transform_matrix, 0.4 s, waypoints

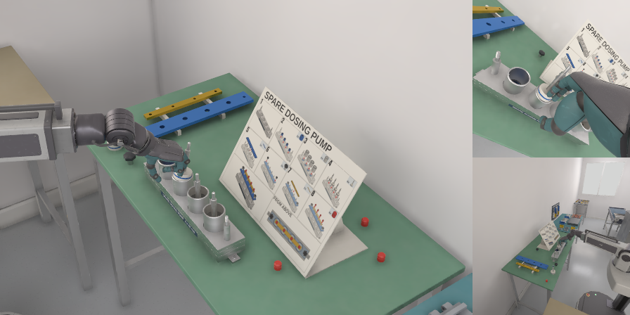R 634 -163 125, 1 0 -100, 100 0 1, 42, tips 15 20 122, 24 77 123, 6 76 123, -8 31 78, -18 32 70. Base. Camera 159 -1388 1220, 38 68 -63, 87 -49 -1
matrix: 0.001 1.000 0.012 0.634 1.000 -0.001 0.004 -0.163 0.004 0.012 -1.000 0.125; gripper: 0.042; thumb: 0.015 0.020 0.122; index: 0.024 0.077 0.123; middle: 0.006 0.076 0.123; ring: -0.008 0.031 0.078; little: -0.018 0.032 0.070
base: 0.000 0.000 0.000

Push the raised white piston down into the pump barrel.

matrix: 0.000 1.000 0.005 0.631 1.000 0.000 0.003 -0.163 0.003 0.005 -1.000 0.115; thumb: 0.015 0.019 0.123; index: 0.024 0.076 0.123; ring: -0.008 0.031 0.077; little: -0.018 0.032 0.071
